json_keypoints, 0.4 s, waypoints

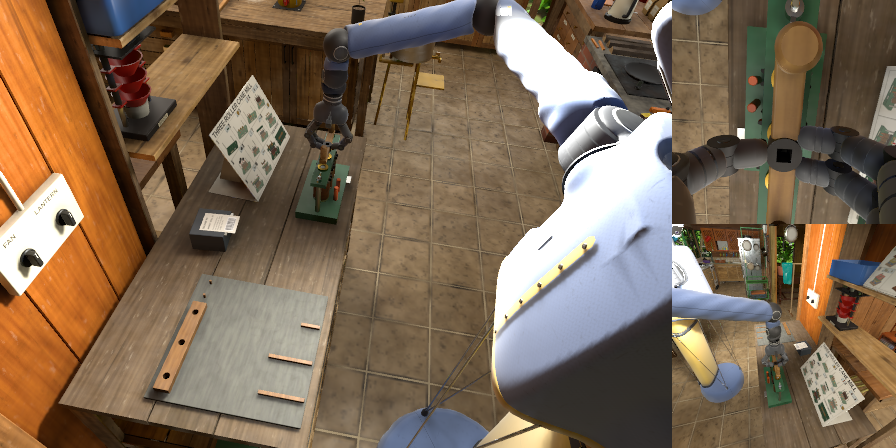R 734 -598 219, 3 2 -100, 99 16 3, 21, tips 0 -24 158, 15 20 159, -15 20 160. Base. Camera 396 560 1116, 16 -67 -73, -95 -31 7
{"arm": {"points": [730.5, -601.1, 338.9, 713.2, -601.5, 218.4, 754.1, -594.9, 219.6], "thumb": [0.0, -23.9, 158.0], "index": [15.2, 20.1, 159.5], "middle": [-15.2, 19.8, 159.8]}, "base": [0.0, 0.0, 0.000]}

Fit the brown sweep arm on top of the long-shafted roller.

{"arm": {"points": [730.0, -599.6, 329.5, 719.9, -599.9, 209.2, 746.1, -595.5, 209.9], "thumb": [0.0, -13.8, 153.7], "index": [15.2, 11.2, 155.7], "middle": [-15.2, 10.9, 155.9]}, "base": [0.1, 0.0, 0.001]}
